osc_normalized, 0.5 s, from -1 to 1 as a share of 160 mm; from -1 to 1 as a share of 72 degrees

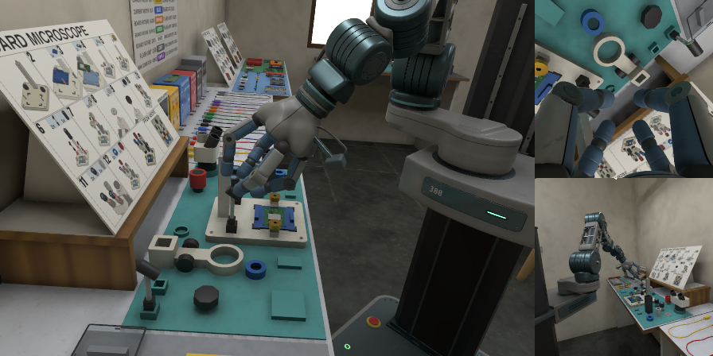R 505 -209 946, 41 -42 -81, 58 -56 58, 39, tips 0 -29 157, 29 0 157, 0 29 157, -29 0 157. Base. Camera 868 204 1215, -64 -63 -43, -72 69 7

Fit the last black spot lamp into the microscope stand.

[0.655, 0.244, -0.034, 0.008, 0.003, 0.005, 0.51, 0.000, 0.000, 0.000, 0.000, 0.000, 0.000, 0.000, 0.000, 0.000, 0.000, 0.000, 0.000, 0.000, 0.000, 0.000]
